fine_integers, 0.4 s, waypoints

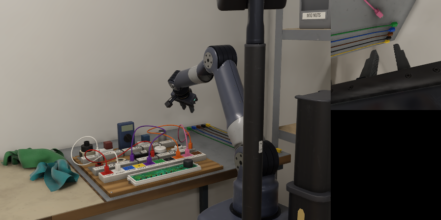R 670 -221 151, 42 -58 -70, 90 35 25, 34. Base. Camera -724 911 547, 79 -57 -22, -59 -81 -3
66984,-22085,15075,14316,18811,-2821,3383,0,0,0

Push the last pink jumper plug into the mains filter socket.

71457,-25506,5580,9794,20614,-4735,3383,2,-3,0
